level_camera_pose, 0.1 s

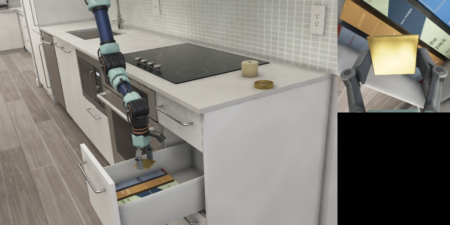R -148 704 1291, 2 100 -1, -44 0 -90, 69. Base. Camera 1347, -3 36 93, 100 7 0
R463676573502600499456500410069 B500500500

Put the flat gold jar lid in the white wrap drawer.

R463681573502600499456500410056
